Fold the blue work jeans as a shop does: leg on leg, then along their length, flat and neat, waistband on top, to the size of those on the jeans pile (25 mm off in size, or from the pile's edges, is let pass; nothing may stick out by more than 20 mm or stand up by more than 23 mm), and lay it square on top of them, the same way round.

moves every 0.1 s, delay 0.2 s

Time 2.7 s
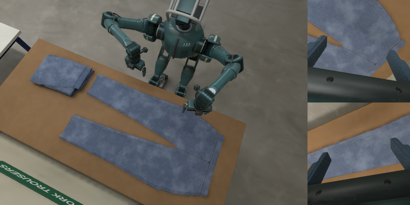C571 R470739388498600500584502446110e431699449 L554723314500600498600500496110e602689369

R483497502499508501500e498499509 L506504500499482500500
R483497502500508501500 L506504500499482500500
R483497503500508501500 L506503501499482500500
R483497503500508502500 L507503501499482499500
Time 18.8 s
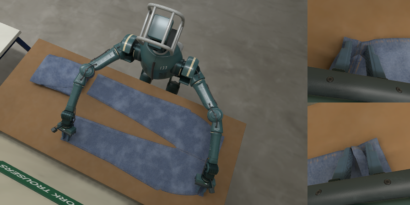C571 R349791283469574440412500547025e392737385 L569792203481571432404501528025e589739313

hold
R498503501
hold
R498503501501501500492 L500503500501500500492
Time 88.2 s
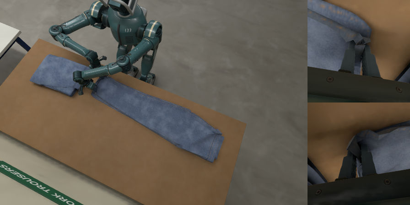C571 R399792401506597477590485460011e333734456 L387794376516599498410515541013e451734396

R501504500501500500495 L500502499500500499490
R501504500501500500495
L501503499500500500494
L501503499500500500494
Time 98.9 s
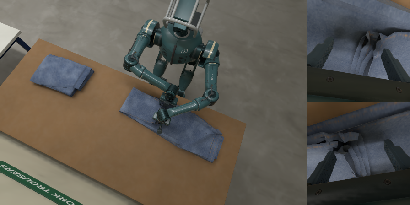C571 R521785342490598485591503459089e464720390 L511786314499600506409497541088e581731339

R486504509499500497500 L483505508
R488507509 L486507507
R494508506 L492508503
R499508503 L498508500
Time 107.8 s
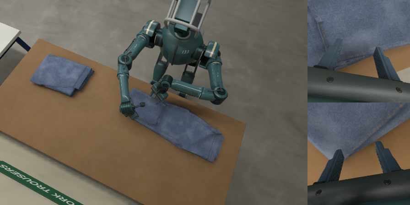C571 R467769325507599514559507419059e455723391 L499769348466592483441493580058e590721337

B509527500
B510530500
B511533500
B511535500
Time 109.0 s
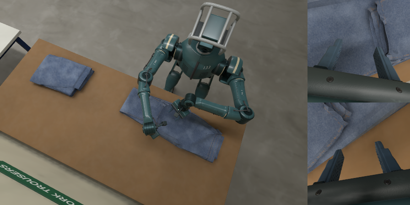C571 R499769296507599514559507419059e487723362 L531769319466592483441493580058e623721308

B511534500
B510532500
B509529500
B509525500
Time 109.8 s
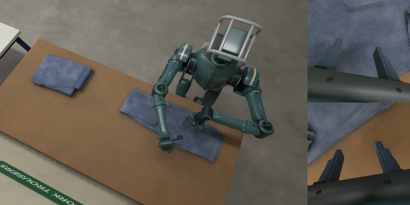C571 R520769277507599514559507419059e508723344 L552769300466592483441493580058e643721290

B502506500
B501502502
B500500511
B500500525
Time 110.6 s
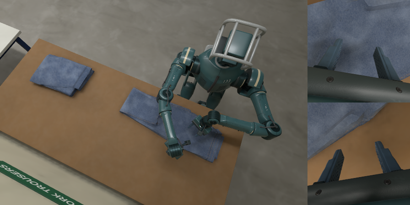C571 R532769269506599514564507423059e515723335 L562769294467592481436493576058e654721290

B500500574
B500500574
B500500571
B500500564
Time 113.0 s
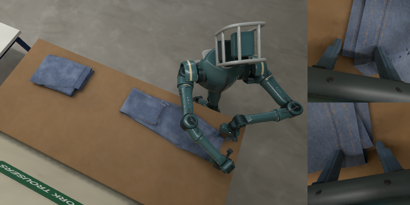C571 R597790255502598521591507458062e548734301 L612791287477591466409493542061e698733321

L501504500
L501503500
hold
hold
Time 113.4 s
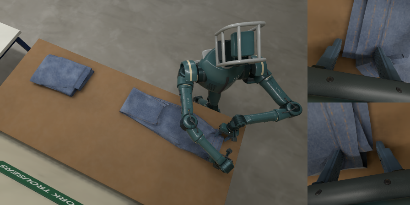C571 R598792256503598522591507458061e548735301 L612793287477591465409493542061e698734321

R500502501500500501494 L499502501500500500495
R499502502
R497502503501500501493 L498502501501500500494
R497502503501500501500 L498502501
R497502502501500502493 L498502501501500500493
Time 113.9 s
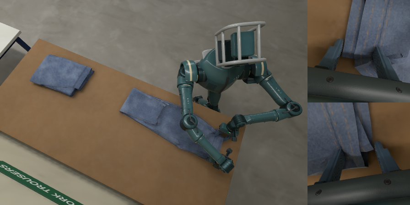C571 R598792256502598521591507458056e548735301 L612793287476591465409492542056e698735321

R496502502 L498502502501501501500
R496502501501500501494 L498502501501501501495
R496502502502500501500 L497502502
R496502501501500502495 L497502501501500500494
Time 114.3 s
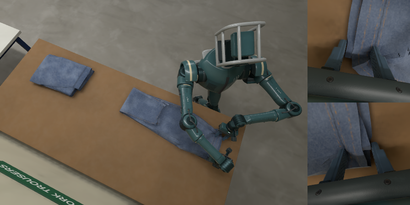C571 R597792257501598522590509458045e547735301 L611793288475591466410490542045e698735321

R496502501501500502500 L497502502501500501500
R496502501501500502493 L498502501501500501495
R495502502 L497502501
R496502502501500502494 L498502501500500500494
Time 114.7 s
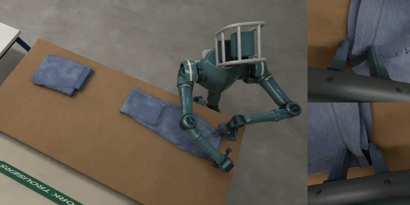C571 R596792257499597523590510459036e547735301 L610793288473591467410488542035e698736321

R496502501 L497502502
R497502501501500501495 L497503502501500501495
R496502501501501501500 L497503502
R496502501501500502494 L497503502502500501493
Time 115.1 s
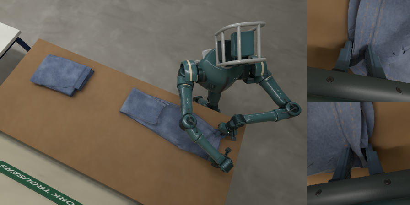C571 R595792258497597524590513459025e547735301 L609793289472590467410487542025e698736321

R496502501 L497503502e498498499
R497502500500500501494 L496503502501500501494
R496502500
R497502500500500501500 L497503502501501500494
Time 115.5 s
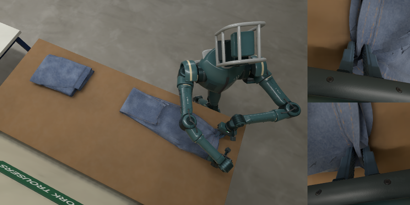C571 R594792259496597525590515459016e547734301 L608793289471590468410485541016e698736321

L498503502501501500494
hold
R499502499500500500496 L499504501501500500503
R499502499500500500509
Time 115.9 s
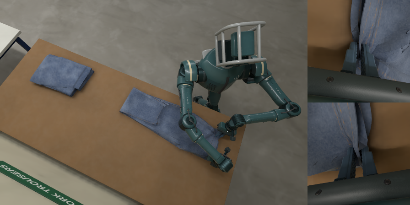C571 R593792259495597525590515459013e546734301 L607792289470590468410485542009e697735320

L499503501501500500497
R500500500 L500500500500500500500
hold
hold
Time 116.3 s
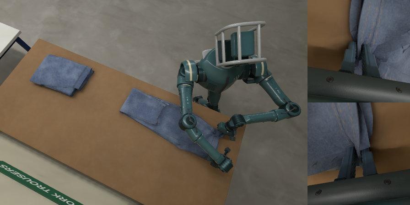C571 R593792259495597526590515459013e546734301 L607793290470590469410484541012e697736321

hold
hold
R500501499500500500496 L500501500500500500496
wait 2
R500501500500500500497 L500502499
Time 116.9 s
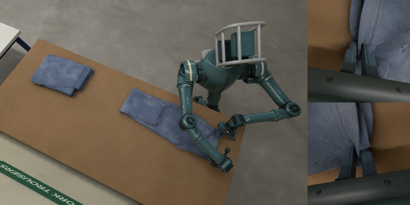C571 R593791259495597526590516459011e546734301 L607792290470590468410484541010e698736321

hold
R500502500500500500497 L500502500501500499497
hold
R500502499500500500497 L500503500500500500497
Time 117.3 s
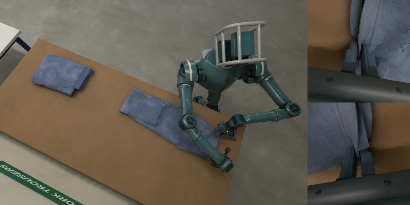C571 R593791259495597526590516459009e547734301 L607792289469590468410484541009e698736321

R500502499500500500504
hold
hold
hold
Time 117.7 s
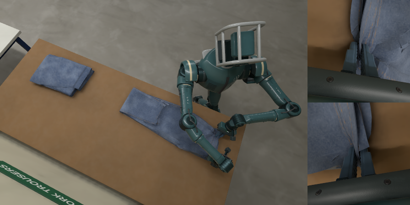C571 R593791259495596526590516459009e547734301 L607792289469590468410484541009e698736321

hold
R499500500499501499500 L500501500501500498500
R499497500498501498500 L500498500501500496500
R498491500498501496500 L499492501500500495500
R498486500498500495504 L499485501499500495497
R497479501497500495500 L497479501498500495500
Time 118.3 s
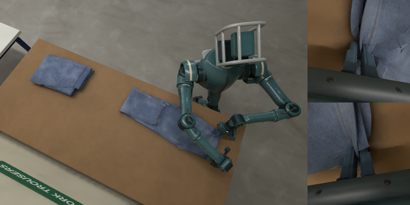C571 R592790259496597524590514458008e545734302 L607791290472591469410487541008e696735320

R495474502497500494500 L494474502497500494500
R494470503497500493504 L493470503497500494500
R493468503497500493500 L492468504497500494500
R491466504497500494500 L491466504497500494500
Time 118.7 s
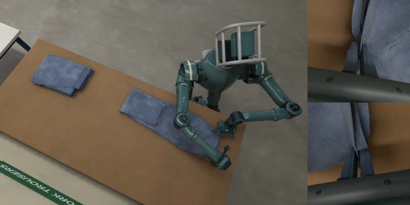C571 R591781260505598521591505458007e538730303 L605782290479592465409495542007e692728319

R489465505497500494500 L489465505497500493500
R487464506497500493500 L487464506497500493500
R487464506497500493500 L486464507497500493500e475471503
R486465507498500494500 L485465507497500494500e474472505
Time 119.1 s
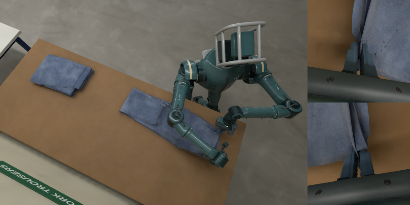C571 R587767262514598516591494458007e528724305 L601768292488592462409506542007e684719318

R485467507497500494500 L484467508496500494500
R484468507497500493500 L484469508496500493500
R484471507497501493500 L484471508497500493500
R486476507498500494500 L485476507498500494500
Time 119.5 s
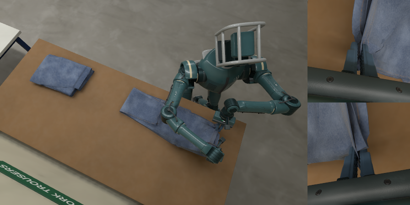C571 R580752265523597512590484459007e519720310 L595753295496590457410516541007e673707319

R488481506498500496500e486492510 L487481506498500496500
R490486504498500497500 L490486504498500497500
R493489503499500497500 L493490503498500498500
R496495502 L496495502
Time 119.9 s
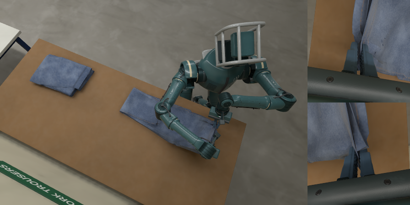C571 R574743267530595509588476459007e511717314 L588744298504589455412524541007e663700322

hold
hold
hold
hold
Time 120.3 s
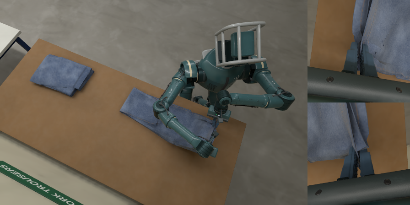C571 R573741268532594508588474459007e508717316 L587742298505588453412526540007e660698323

B499499500
L500500500500500499500 B498496500
R500499500 B496492500
B493489500
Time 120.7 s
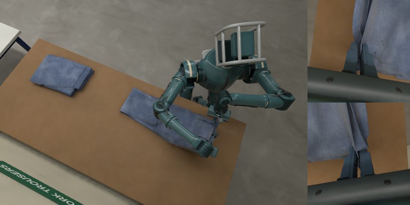C571 R573741268532594509588474459007e508717316 L587742298505588454412526541007e660698323

B491486500
B489482500
B488479500
B486476500
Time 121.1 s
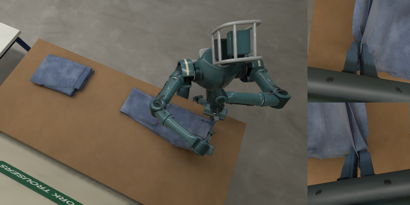C571 R567741271532594508588474459007e504717318 L582742301505588454413527541007e655698325

B485474500
B483472500
B482470500
B481467500
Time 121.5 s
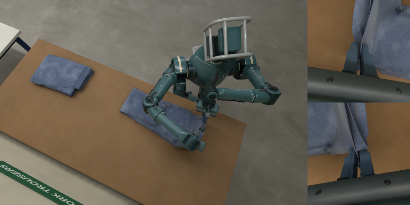C571 R557741276532594508588474459007e494717323 L571742306505588454413527541007e644698330

B480465500
B478463500
B477462500
B477461500
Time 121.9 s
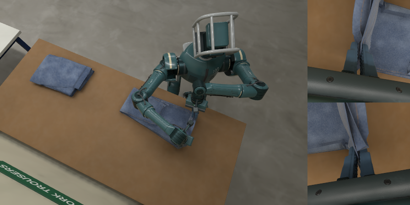C571 R542741283532594508588474459007e480717329 L556742313505588454413527541007e630698337

B477461500
B477460501
B476460501
B476459500
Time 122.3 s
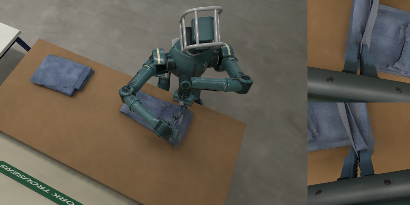C571 R524741291532594508588474459007e462717337 L539742321505588454413527541007e613698345

B476460500
B476460500
B477461500
B478462500
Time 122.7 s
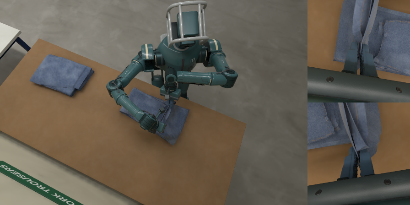C571 R507741299532594508588474459007e445717346 L521742329505588454412527540007e595698353

B479464500
L501500500 B479465500
B480467500
B482469500
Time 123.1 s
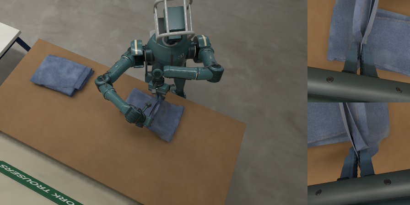C571 R490741307532594508588474459007e428717354 L504742337505588454412527540007e578698361

B483472500
B485474500
B486477500
B488480500
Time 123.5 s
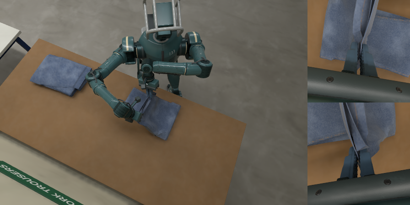C571 R477741313532594508588474459007e414717360 L491742344505588454412527540007e565698368

B490483500
B492486500
B494489500
B495492500
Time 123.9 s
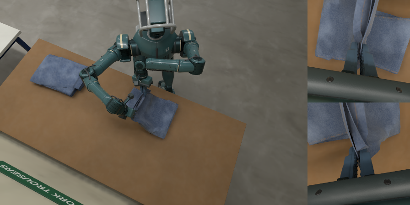C571 R468741317532594508588474459007e405717365 L482742348505588453412527540007e555698372

hold
hold
hold
hold
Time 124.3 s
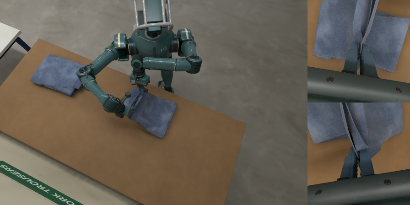C571 R465741319532594508588474459007e401717366 L479742349506588453413527540007e552698374

hold
hold
R501500500 L501500500
R502500499 L502500499 B499499500
R503500498 L503500498 B498497500
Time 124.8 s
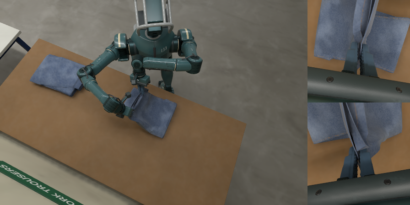C571 R465741319532594508588474459007e401717366 L480742349505588454412527540007e552698374

R504499498 L504500498 B498495500
R505499498 L505499498 B497494500
R506500497 L507499497 B496494500
R508500496 L508499497 B495493500
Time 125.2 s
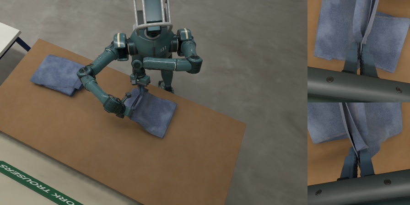C571 R465741319532594508588474459007e401717366 L480742349505588454413527540007e552698374

R509499496 L509500496 B495492500
R509500495 L510500495 B495490500
R511500495 L511500495 B494489500
R512500494 L512500495 B494489501
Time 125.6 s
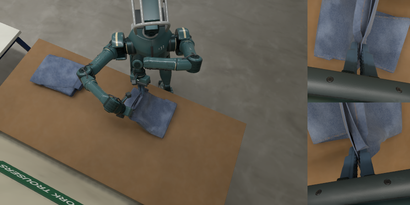C571 R466741319532594509588474459007e401716366 L480742349505588454412527540007e552698376

R512499494 L512500494 B493488501
R513499493 L514500493 B493487500
R513500494 L513500494 B492487500
R514500493 L514499494 B492487500
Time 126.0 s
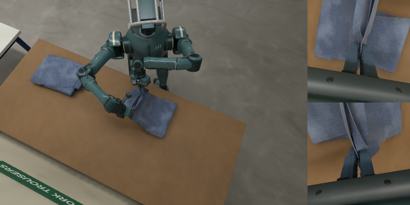C571 R466741318532594509588474460007e401716366 L480742349505588454412526540007e552699378

R515500493 L515499493 B491486500
R515500493 L516500493 B491485500
R515500493 L515500493 B492485500
R516499492 L516499492 B492485500
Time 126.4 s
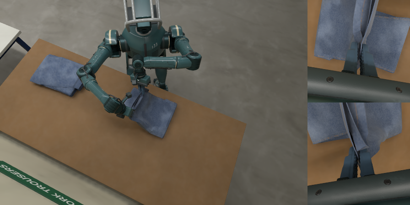C571 R466741319532594509588474459007e401715366 L480742349505588454412526540007e552700381

R516499492 L516500492 B491485500
R515500493 L516500493 B491485501
R515499493 L515499494 B491485501
R515500492 L516500493 B492485500
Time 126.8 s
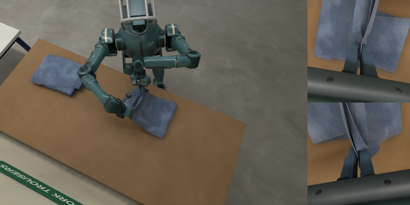C571 R466741318532594509588474460007e402715367 L480742349505588453412527540007e551702385

R514500493 L515500493 B492486500
R513500493 L514499493 B492487500
R514499493 L514499494 B492487500
R513499494 L513500494 B493487500
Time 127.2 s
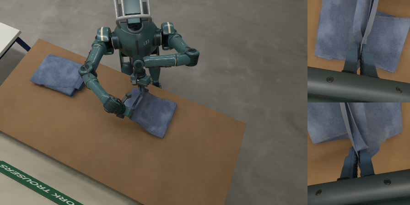C571 R466741318532594509588474460007e404714369 L480742349505588454412527540007e550703389

R512499494 L512500495 B493488500
R511500494 L511500495 B494489500
R511499495 L511499496 B494490500
R509499495 L509499496 B495491501
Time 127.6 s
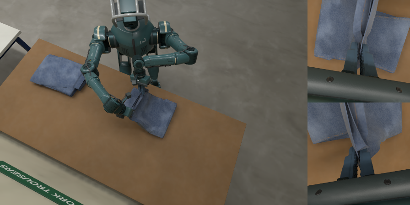C571 R466741318532594509588474460007e407714371 L480742349506588453412527540007e549705392

R508500496 L508500496 B495492501
R507500497 L508500497 B496493500
R506500497 L507500497 B496494500
R504499498 L504499498 B497495500
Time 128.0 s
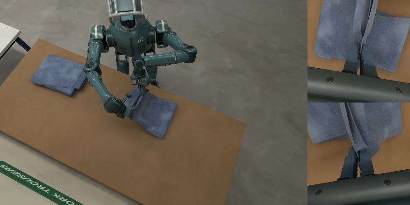C571 R466741318532594509588474460007e410714373 L480742349506588453412527540007e548705395

R504499499 L503500499 B498496500
R502499499 L503500499
R501500499
hold
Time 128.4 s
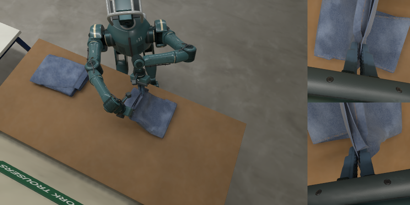C571 R466741319532594509588474460007e412714375 L480742349506588453412527540007e548706397

hold
hold
R493507503499500499500 L493507504499500499500
R486514506498501497500 L486513508498501498500
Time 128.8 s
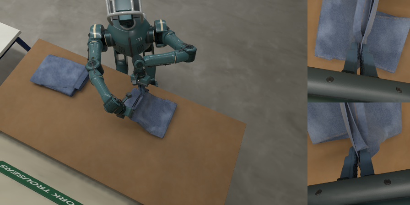C571 R466741318532594509588474460007e413714375 L480742349506588453412527540007e548706397

R480518508498501496500 L481518509498501496500
R481518509498500495500 L482519509498500496500
R483520509498500496500 L484520508498500496500
R483521508498500496500 L484520508498500496500
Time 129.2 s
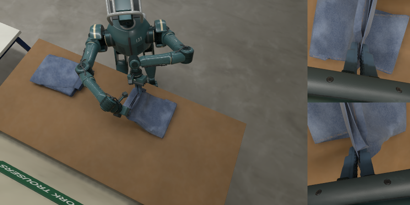C571 R460747321535593506586470460007e398717373 L475748351508587451414531540007e544707395

R484520508498500496500 L485520507498500496500
R486520508499500495500 L485520507498500496500
R488521506499500495500 L488521506498500496500
R490522505498500496500 L490521505498500496500
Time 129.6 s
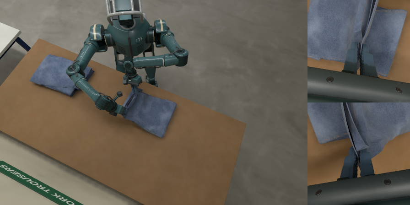C571 R454755324541591503584463461007e382723374 L468757354513585449416537539007e537708391

R492522504498499496500 L492522504498500496500
R493521504498499496500 L493521503498500496500
R494520503498500496500 L495520503498500496500
R495519503498500496500 L495519502498500496500
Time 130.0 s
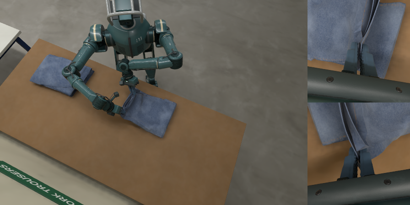C571 R450765326547588501582457462007e372730376 L464766356518583447418543538007e529710388

R496519502498500496500 L496519502498500496500
R496519502498500496500 L496519502498500496500
R497519502498500496500 L497518502498500495500
R498518502498500496500 L498517501498500495500
